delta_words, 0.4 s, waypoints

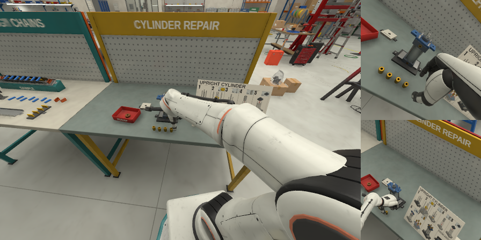R -27 504 514, 1 100 6, 11 -6 99, 38, tips 21 25 177, 22 108 178, 8 62 105, -14 57 94, -30 55 85. Base. Camera 589, 0 69 73, 100 0 0

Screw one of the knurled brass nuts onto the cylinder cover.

R left 15 down 33 near 2 tipaway 0 open 1t500501500i500500500m500500501r500500499l500500500 B500500500
